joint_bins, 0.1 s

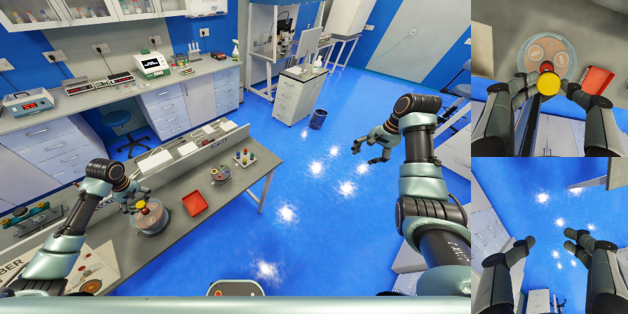R joints 44 39 72 32 -114 -41, 564 -527 333, 8 -2 -100, 88 46 7, 45, tips 0 -31 146, 12 30 147, -12 31 147. L joints 4 39 108 41 -107 153, 423 395 188, 0 0 -100, 78 -63 0, 30, tips 0 24 145, 12 -23 146, -12 -23 146. Torso joints 928. Base. Head 0 48. Camera 133 0 808, 67 0 -75, 0 -100 0

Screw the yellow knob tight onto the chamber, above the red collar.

128 128 128 128 128 128 91 128 128 128 128 128 128 128 128 128 127 128 126 127 130 127 31 128 128 128 128 128 128 128 128 128 128 128 128 128 128 128
